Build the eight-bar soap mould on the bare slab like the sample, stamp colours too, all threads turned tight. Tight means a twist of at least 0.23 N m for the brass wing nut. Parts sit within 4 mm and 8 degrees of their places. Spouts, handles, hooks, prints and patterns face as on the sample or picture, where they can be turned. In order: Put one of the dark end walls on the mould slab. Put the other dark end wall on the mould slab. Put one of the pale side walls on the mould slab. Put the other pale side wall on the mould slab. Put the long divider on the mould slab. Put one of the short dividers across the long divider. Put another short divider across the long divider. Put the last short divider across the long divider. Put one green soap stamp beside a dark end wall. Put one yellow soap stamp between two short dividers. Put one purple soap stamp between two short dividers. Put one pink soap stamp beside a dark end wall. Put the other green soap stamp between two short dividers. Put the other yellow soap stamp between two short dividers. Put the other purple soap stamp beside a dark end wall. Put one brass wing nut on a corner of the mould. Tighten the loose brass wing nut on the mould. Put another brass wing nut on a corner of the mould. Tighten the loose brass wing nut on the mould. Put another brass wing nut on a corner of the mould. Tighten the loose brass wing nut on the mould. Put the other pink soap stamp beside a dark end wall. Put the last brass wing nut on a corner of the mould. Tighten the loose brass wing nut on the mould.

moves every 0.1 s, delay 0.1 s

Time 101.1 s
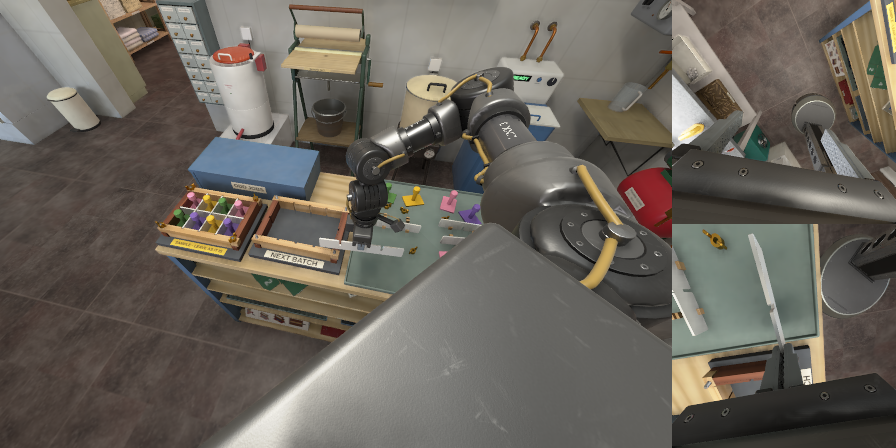C553 R521657351501600499484499401003e572560367 L354565235500600500581500559110e381487179 E464553

R451499533501502500500
R451500533501502500500
R451500533500502500500e454500499
R452501532500502500500e451498497
R453502532501502500500
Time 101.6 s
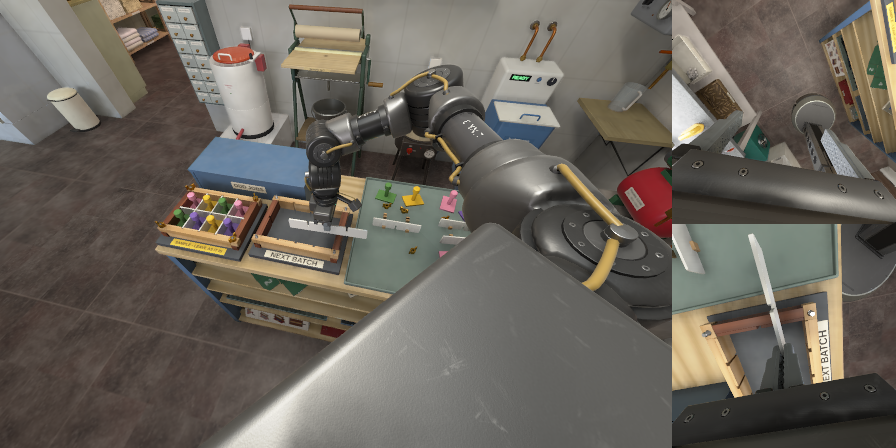C553 R494657370501600499480499402003e544560368 L354565235500600500581500559110e381487179 E464553

R456505530501502500500
R467507523
R481510514501501501500
R493508506
hold
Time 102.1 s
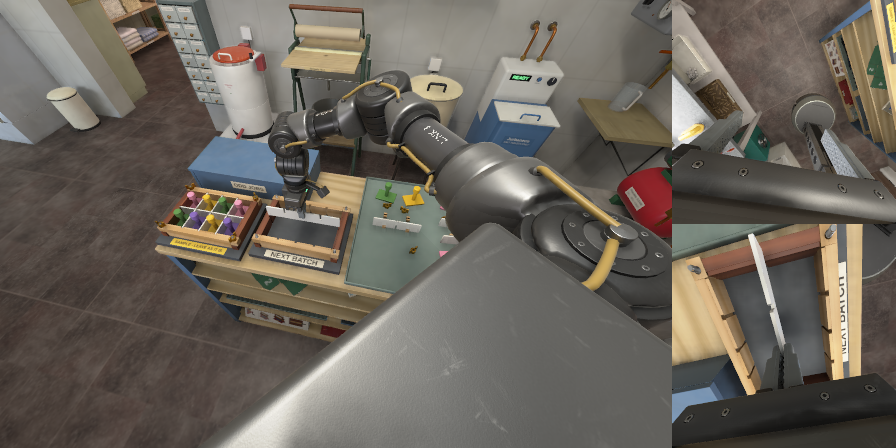C553 R478660381501600499478500403003e529562365 L354564235500600500581500559110e382487179 E464553

hold
hold
hold
R500502500
R500505501
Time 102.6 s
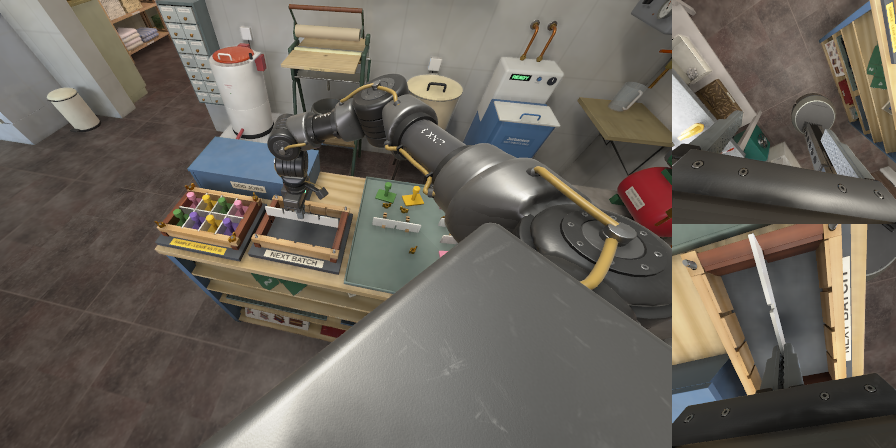C553 R477660381500600500477500403003e528563365 L354564235500600500581500559110e381487179 E464553

R501507501
R501507500
R501507499
R500507499
R500505500
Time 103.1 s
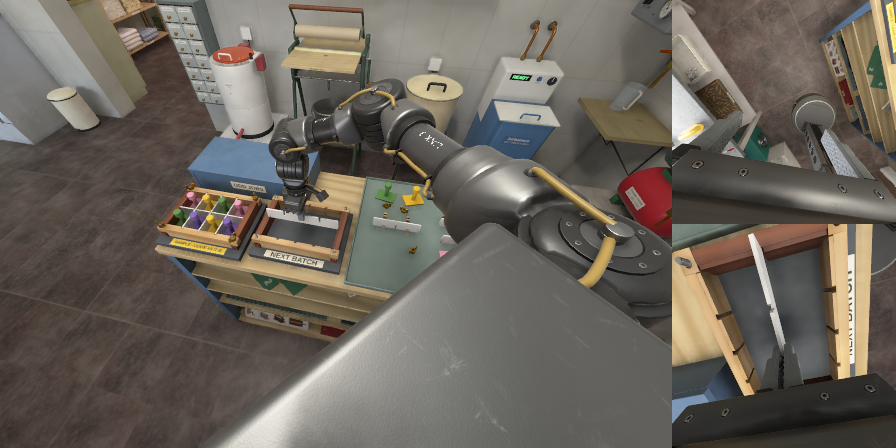C553 R477664381500600500477500403003e527565364 L354564235500600500581500559110e381487179 E464553

hold
hold
R500499500
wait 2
R500505500
R500510500
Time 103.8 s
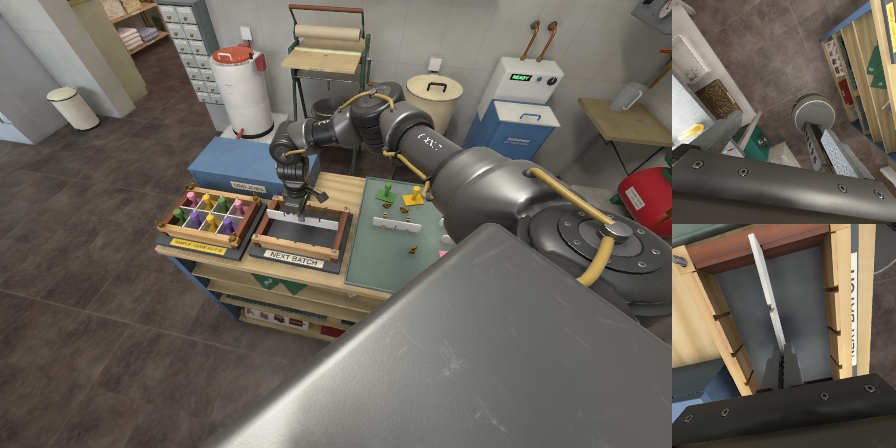C553 R477665381500600500477500403003e527565364 L354564235500600500581500559110e381487179 E464553

R500513499
R500513500
R500513500
R500512500
R500510500
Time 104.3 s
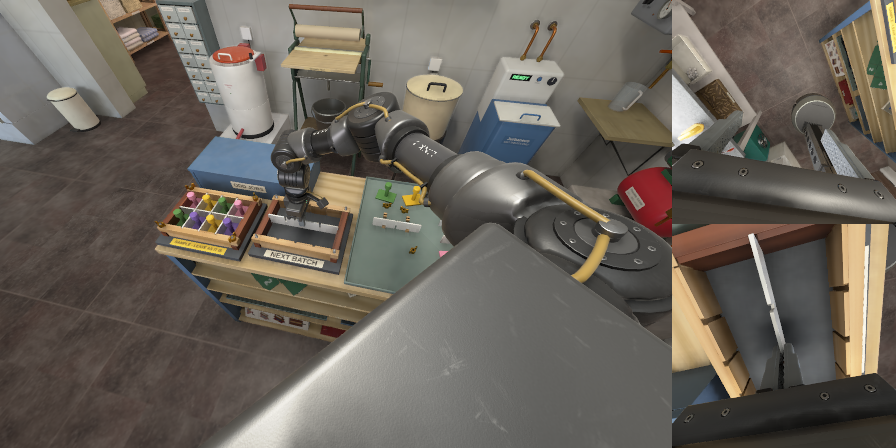C553 R477672381500600500477500403003e525570363 L354564235500600500581500559110e381487179 E464553

R500507500
R500504500
hold
hold
R500500500500500500514
hold
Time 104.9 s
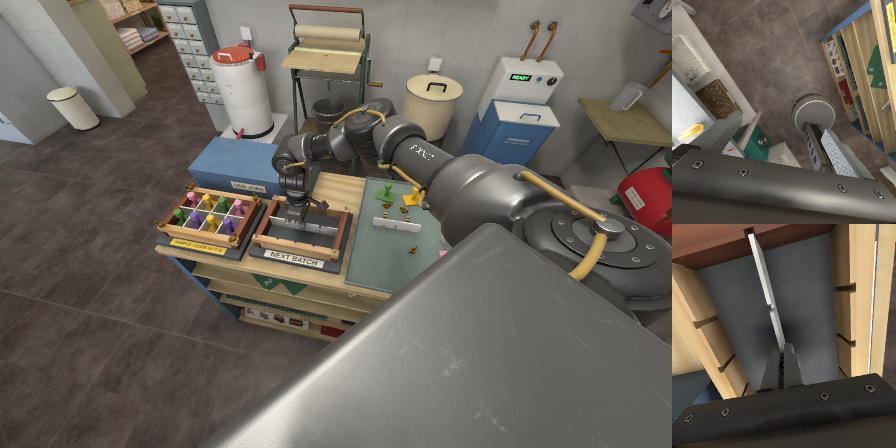C553 R477674382500600500477500403003e525572362 L354564236500600500581500559110e381487179 E464553

hold
hold
hold
hold
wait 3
R501489500
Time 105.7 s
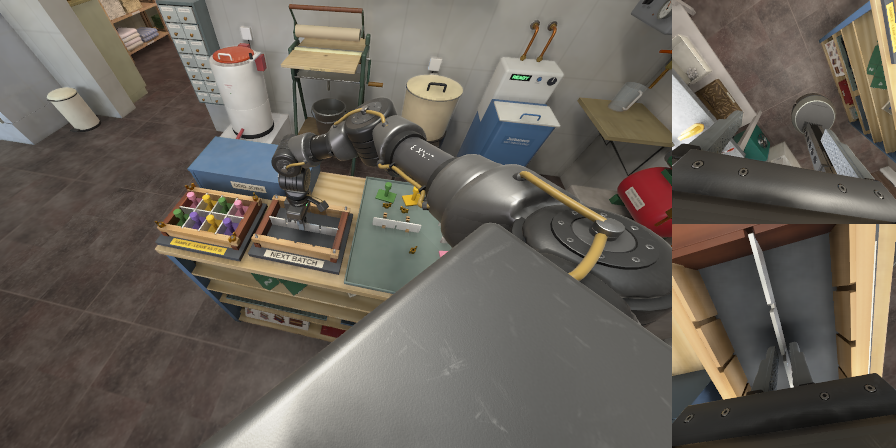C553 R477674381500600500477500403017e525572362 L354564235500600500581500559110e381487179 E464553

R504477499
R514465498e521473512
R528463495
R542471494
R552483493
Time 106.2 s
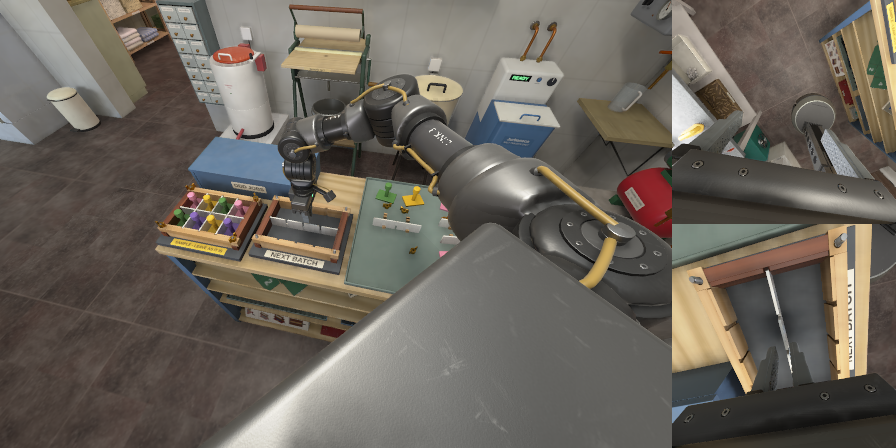C553 R487660380500600501477501403017e539561368 L354565236500600500581500559110e381487179 E464553

R556492493
R556498493
R557500495
R556500497e552495496
R557500500e552494493
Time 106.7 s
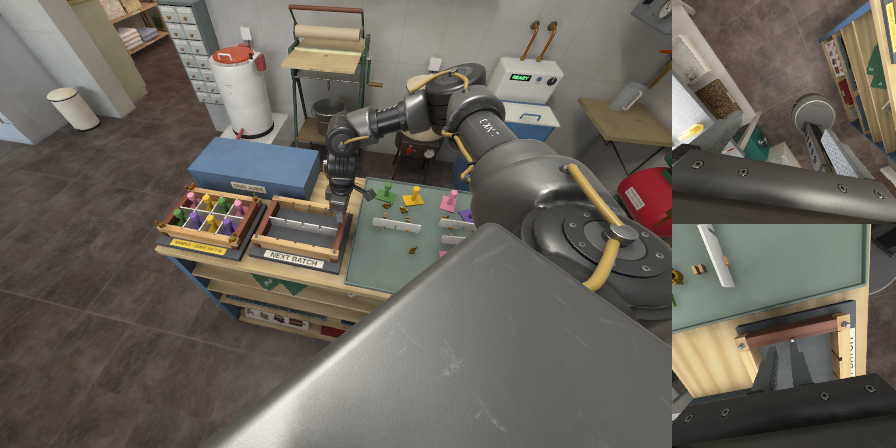C553 R515658377500600500477500403017e567559368 L354564235500600500581500559110e381487179 E464553

R556500502e551494490
R557500506e548496488
R556500509e546495486
R556501511e544495484
R554502512500499500500
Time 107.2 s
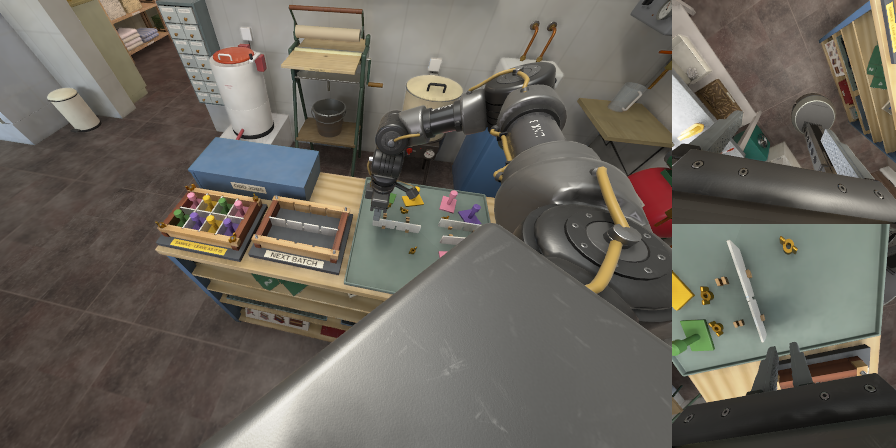C553 R543658380500600500478500403017e591556362 L354564235500600500581500559110e381487179 E464553

R553505512
R548510511
R534514508
R517515504
R505510502
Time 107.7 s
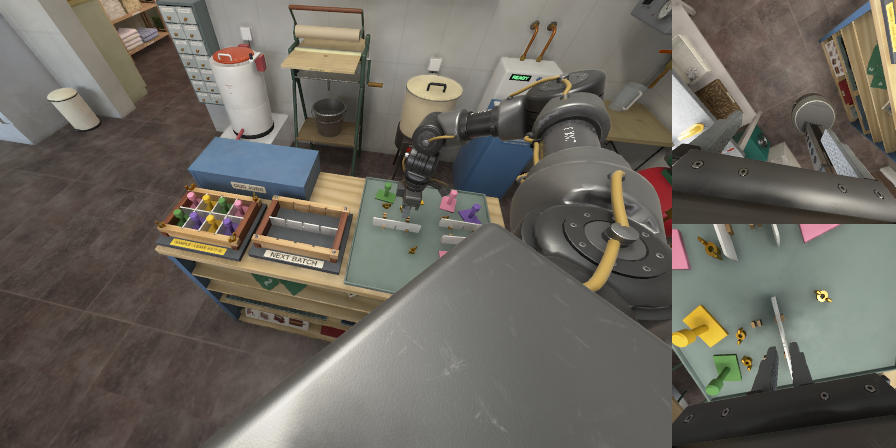C553 R563663385500600500478500402017e602557356 L354564235500600500581500559110e380487179 E464553

hold
hold
hold
R500500499
hold
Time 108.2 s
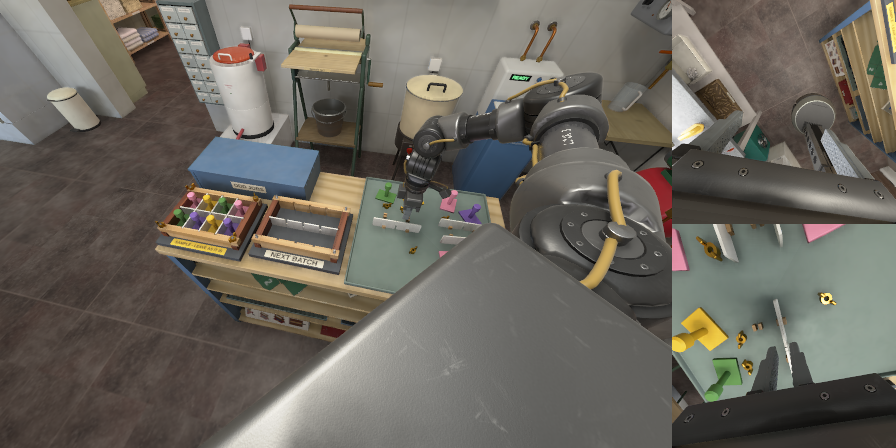C553 R564664385500600500478500402017e603558356 L354564236500600500581500559110e381487179 E464553

R500502500
R499511500
R499521500
R500527500
R501527500
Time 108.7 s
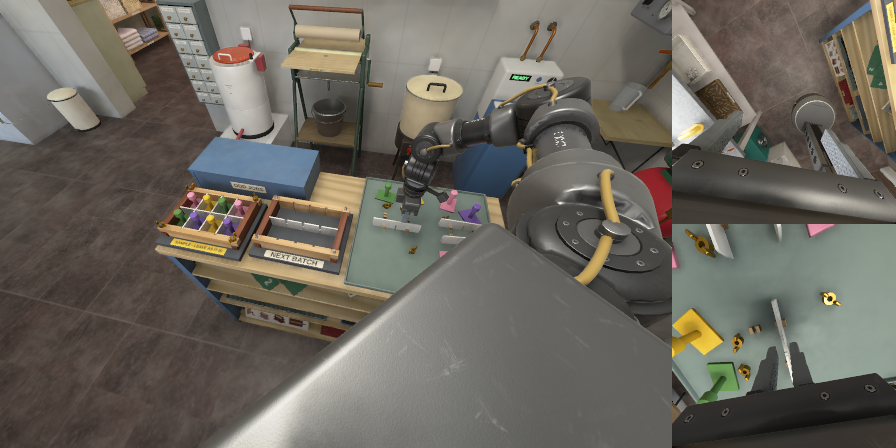C553 R563671385500600500478500402017e600561357 L354564236500600500581500559110e381487179 E464553

R501523500
R500516500
R499508500
hold
hold
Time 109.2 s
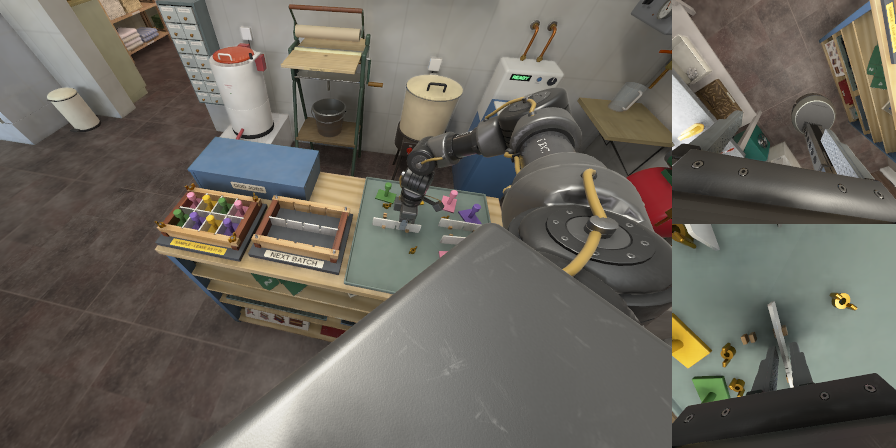C553 R563678385500600500478500402017e597565358 L354564235500600500581500559110e381487179 E464553

hold
hold
R501500500500500500483
hold
hold
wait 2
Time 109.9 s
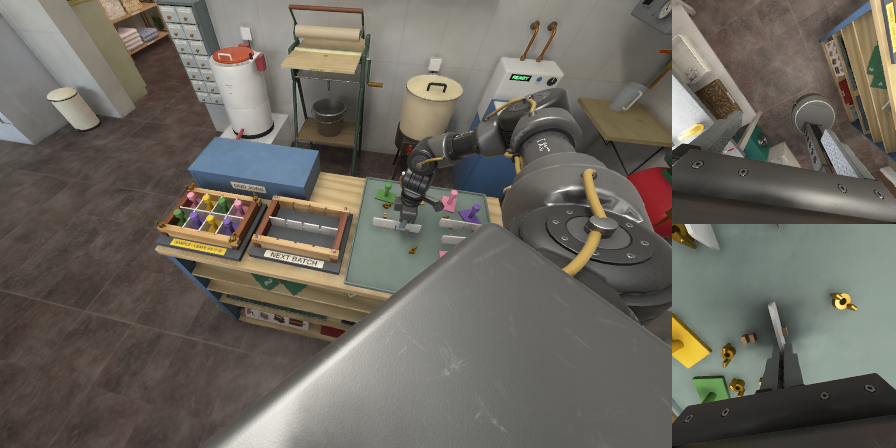C553 R563678385500600500478500402003e597565358 L354564235500600500581500559110e381487179 E464553

hold
R499493500e500494501
R499482500e505488499
R496470499500499500500e508484498
R489460496499495500500e508481498
R476462493500490500500e500482502
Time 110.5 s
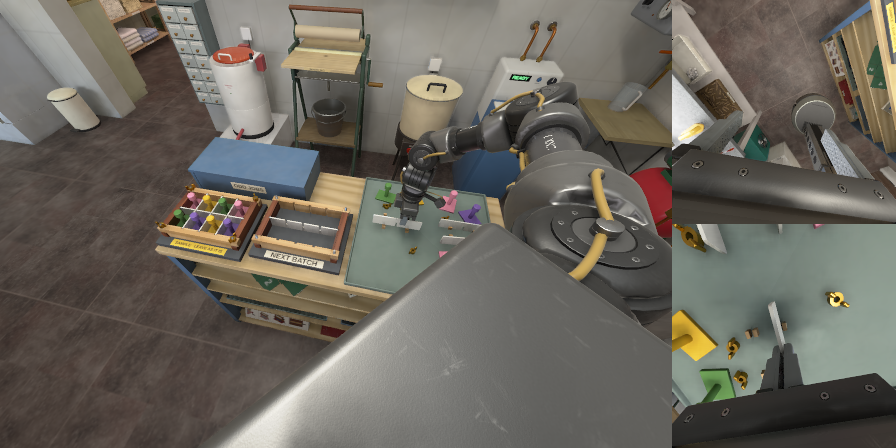C553 R562671384500600500479500402003e600560357 L354565235500600500581500559110e381487179 E464553

R462475489500483500500
R451489486500478500500
R447496486499477500500
R447499487500477500500
R448500488500477500500
